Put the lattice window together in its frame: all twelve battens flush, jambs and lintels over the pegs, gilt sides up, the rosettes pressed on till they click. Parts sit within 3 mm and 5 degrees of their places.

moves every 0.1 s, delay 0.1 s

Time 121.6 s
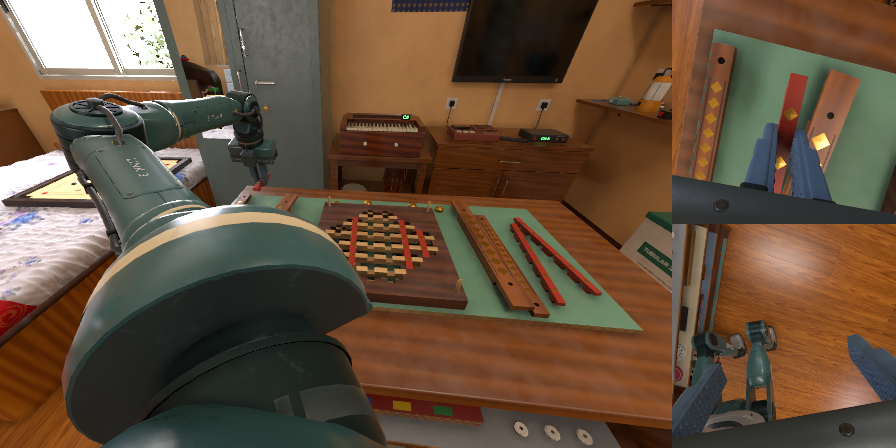C534 R606524184500600500540500408110e560490129 L450579416499597524599504489013e426525334 E566535

L550501461499500503500e499490495
L550501460499500503500e502492499
L550501460499500503500e506494504
L551500460499500504500e509497509
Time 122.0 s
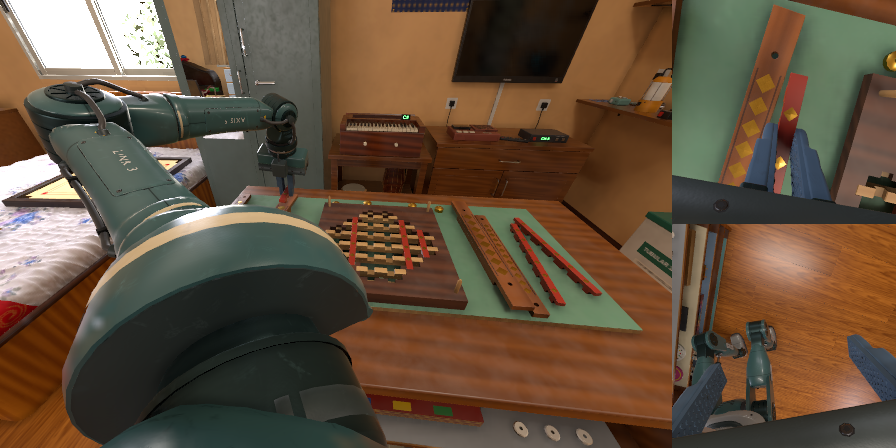C534 R606524184500600500540500408110e560490129 L471579400493597523599509490013e425520331 E566535

L550501461499500504500e513502515
L550502461499500503500
L547505463499500503500
L537517471
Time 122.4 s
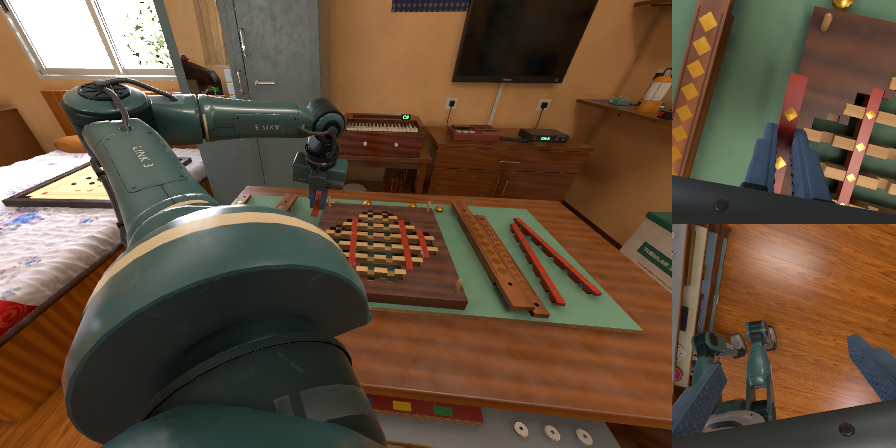C534 R606524184500600500540500408110e560490129 L492579383488597523598515490013e430520337 E566535

L526529480499501502500
L514532490
L505527496500500500500
L500516499
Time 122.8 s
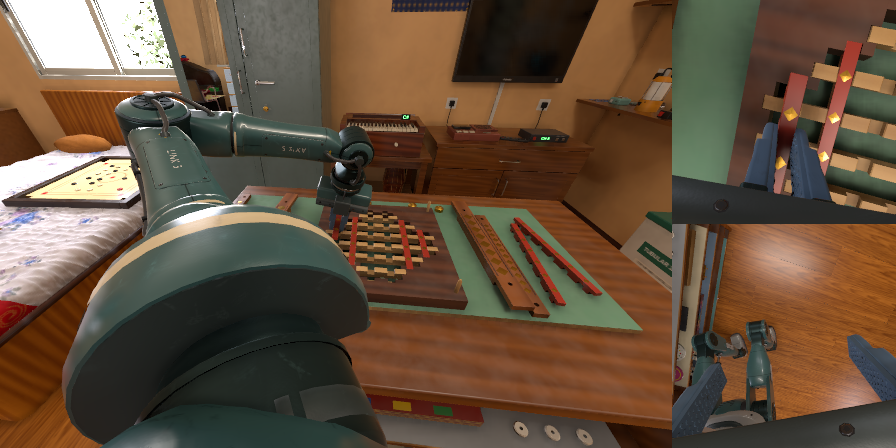C535 R606524184500600500540500408110e560490129 L501590376485596522598518489013e438525344 E566535

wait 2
L500500500
hold
L500502500
L499504501
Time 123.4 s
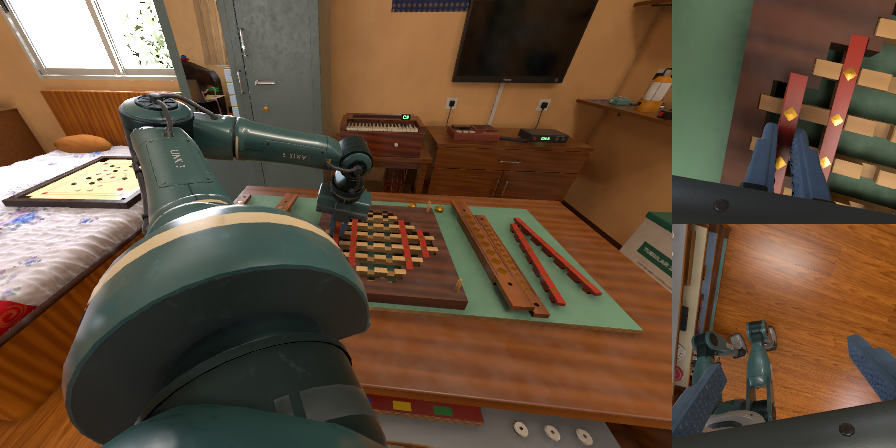C534 R606524184500600500540501408110e560490129 L501593376485596523598517489013e438525345 E566535

L499505501
L500506500
L501506500499500500500
L500505500
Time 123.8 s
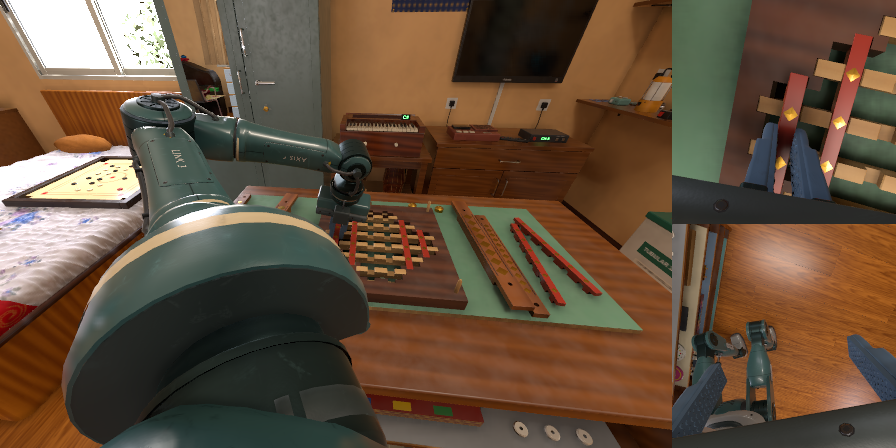C534 R606524184500600500540501408110e560490129 L501595376485596523598517489013e439525345 E566535

L500503501500501500500
L501501501501502500500
L501501501
L500502501501501499500
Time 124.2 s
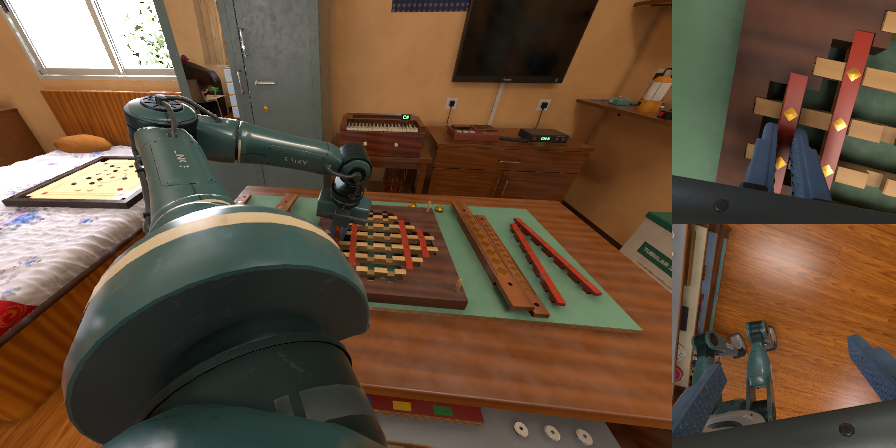C534 R606524184500600500540501408110e560490129 L501597376486596522598518488013e439525345 E566535

L500502500501499499500
L501502500501498497500
L501502500500498493500
L500503500500499489500
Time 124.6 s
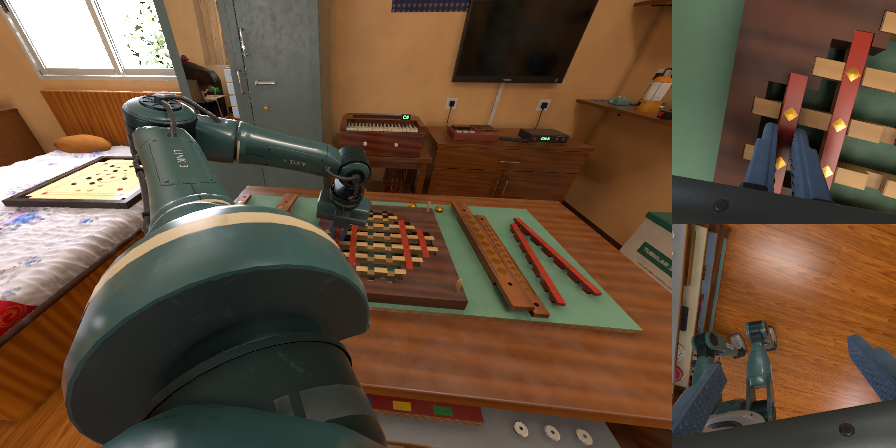C534 R606524184500600500540500408110e560490129 L501597376487596524598516489013e438525345 E566535

L500504500500500489500
L500504500500500492500
L500502500500500496500
L500501500500500498500
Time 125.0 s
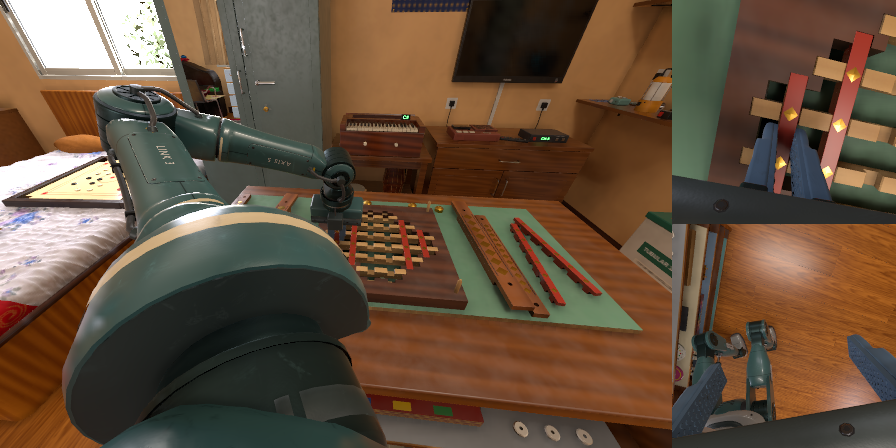C534 R606524184500600500540501408110e560490129 L501599376501597524599502490013e434521340 E566535

hold
hold
L500500500500500500514
L500500500500500500505
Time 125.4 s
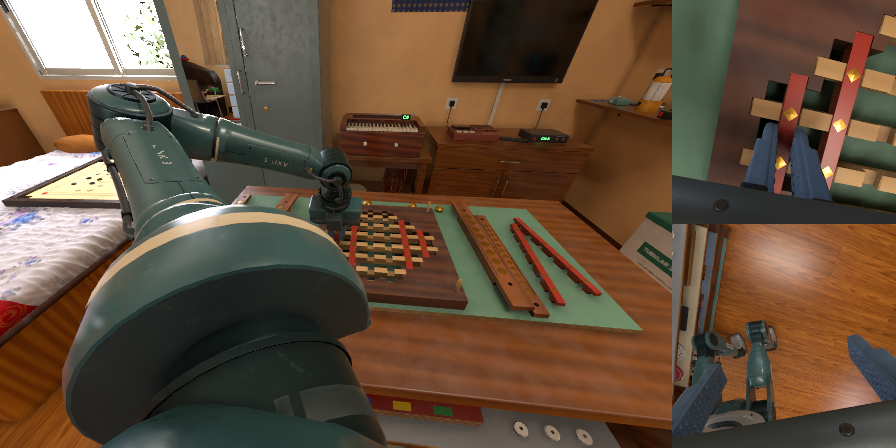C534 R606524184500600500540501408110e560490129 L501599376503597524599500490013e433521340 E566535

hold
hold
L500498500
L500489500
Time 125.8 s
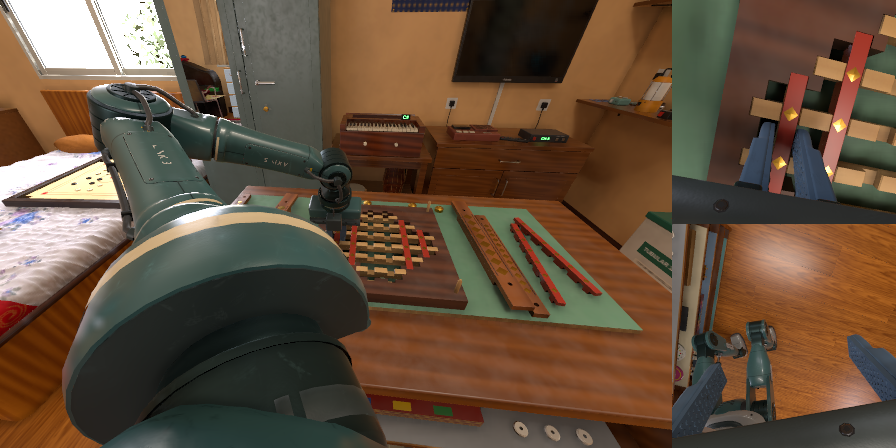C534 R606524184500600500540500408110e560490129 L501599376503597524599500489018e433521340 E566535

L500478500e496501496
L500469500
L500466500
L500471500
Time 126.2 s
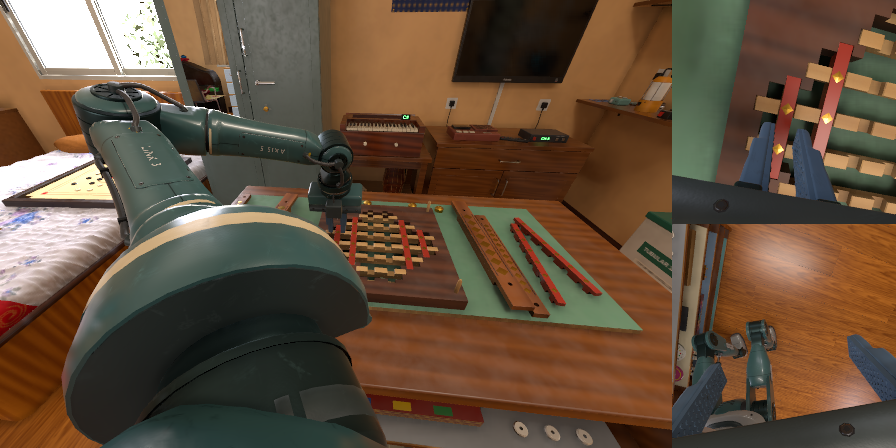C534 R606524184500600500540500408110e560490129 L501589376503597524599500489018e431521338 E566535

L500478500
L500488500
hold
hold
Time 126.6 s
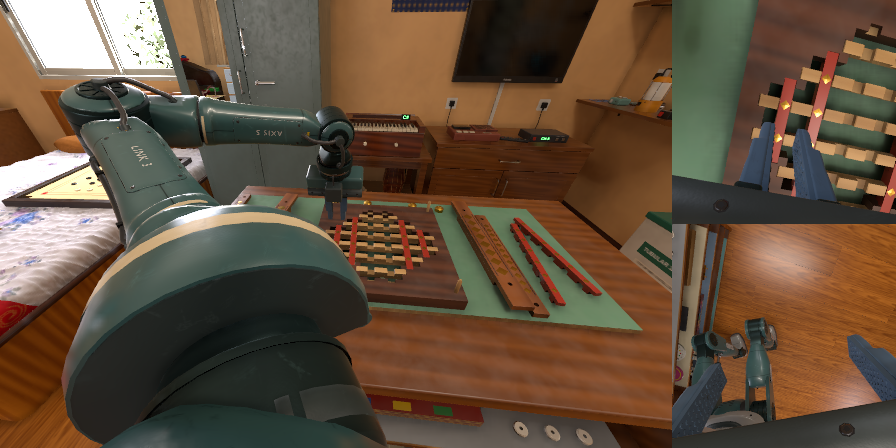C534 R606524184500600500540500408110e560490129 L501581376503597524599500489018e430520336 E566535

hold
B504498500
B514492500
B528483500
B539476501
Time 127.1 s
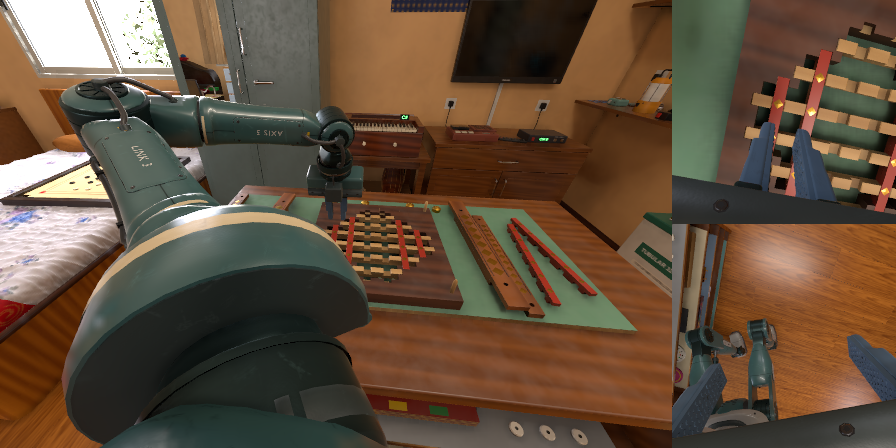C535 R606523184500600500540500408110e559490129 L502581376503597524599499489018e429520336 E566535

B545473501
B544474501
B537479500
B524486500
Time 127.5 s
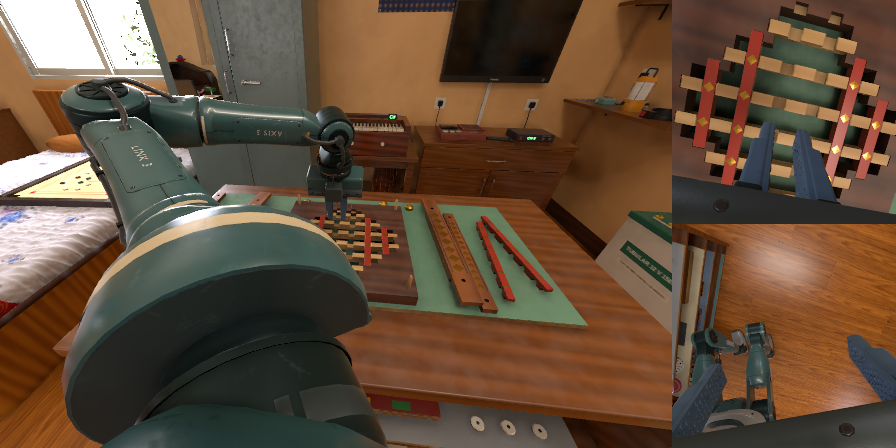C534 R606524184500600500540501408110e557490130 L501581376503597524599500489018e428520337 E566535

B509494500
hold
hold
hold
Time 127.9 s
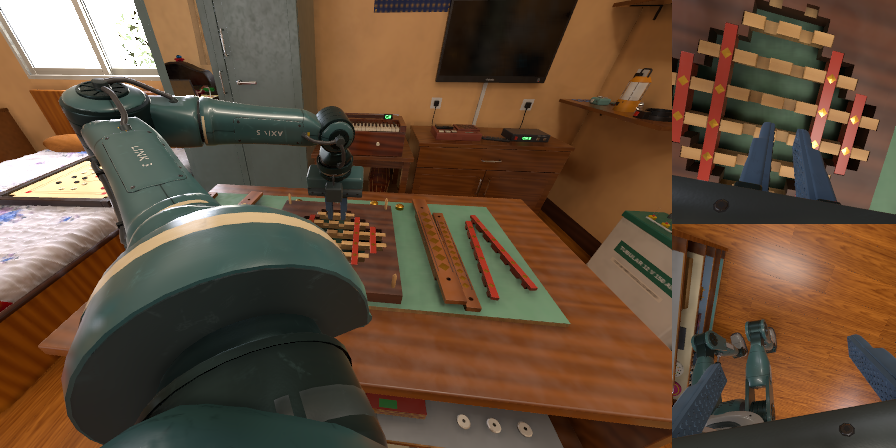C534 R606524184500600501540501408110e560490129 L501581376503597524599500489018e431520336 E566535

hold
hold
L502500500500500500507
L516500498499501500500
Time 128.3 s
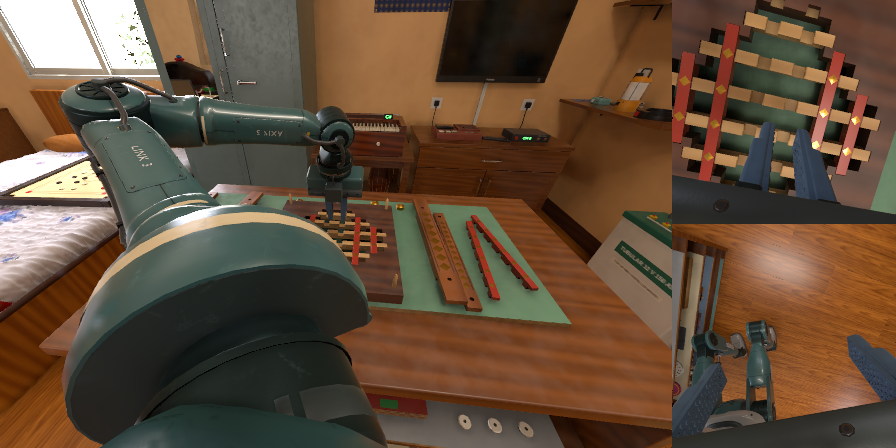C534 R606524184500600500540500408110e560490129 L501581376503597524599500489018e430520336 E566535

L532500496497501500500
L548501494496502501500
L559501492495502501500
L564501491495502501500
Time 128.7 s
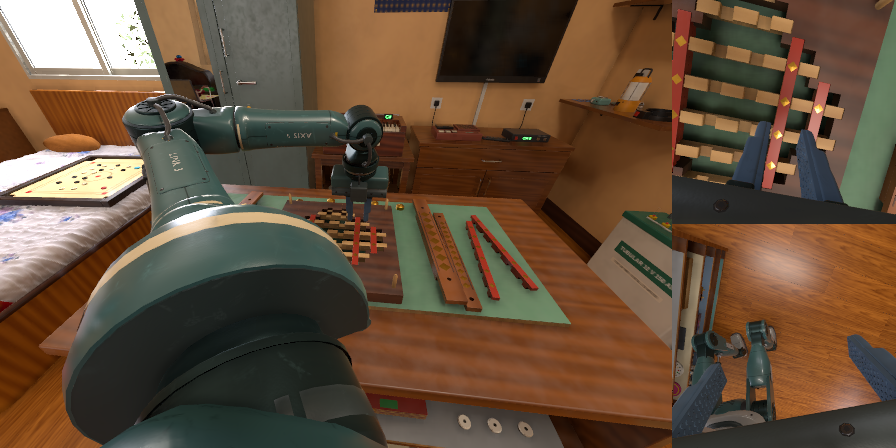C534 R606524184500600500540500408110e560490129 L517581374503598519599500487025e439526346 E566535

L565500491495503501500
L564501491495503500500e577553519
L565501490495503500500e573532509
L565500490495503501500e569508504
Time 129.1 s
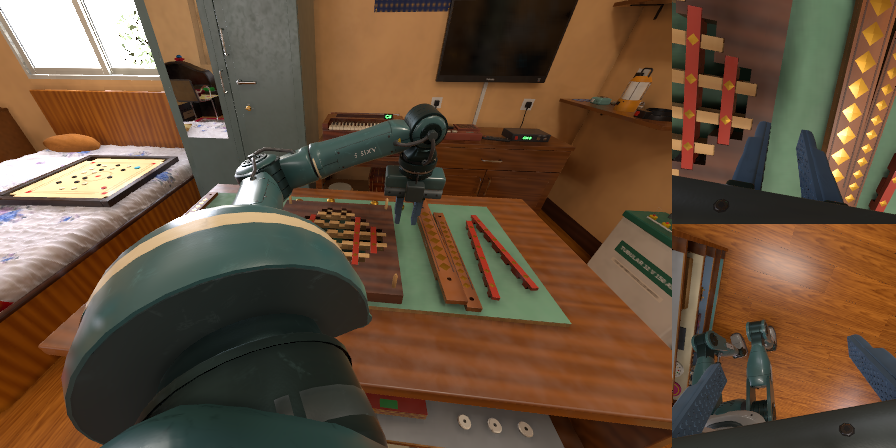C535 R606524184500600500540500408110e560490129 L543581370502599511599500484025e468550358 E566535

L565500490495503501500e564492500
L565500492495502501500e562486495
L563501492496502500500e560485490
L555511493496502500500
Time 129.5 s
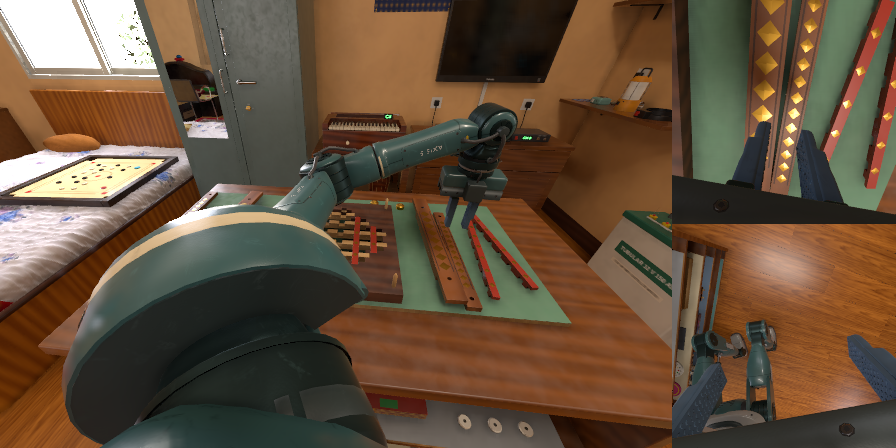C534 R606523184500600500540500408110e560490129 L571581366500600502598500480025e497550358 E566535

L543523495497502500500
L525530497
L510528499500501499500
L502517501
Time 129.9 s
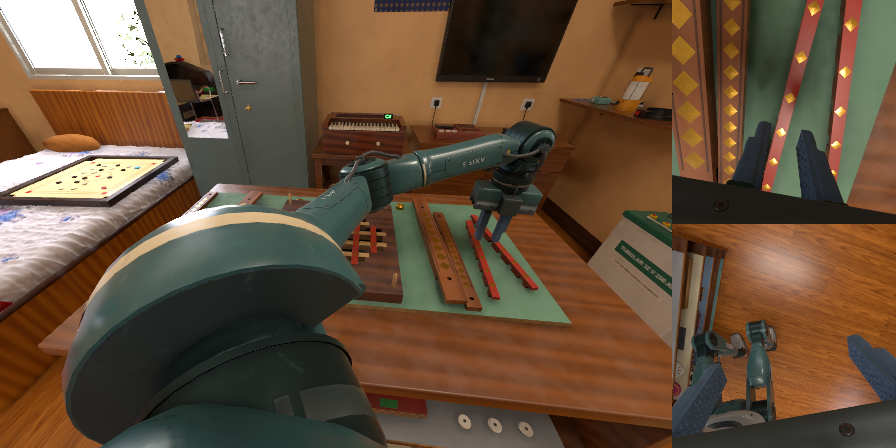C534 R606523184500600500540500408110e560490129 L586590364499600498598501478025e514550352 E566535

L500507501
hold
hold
hold
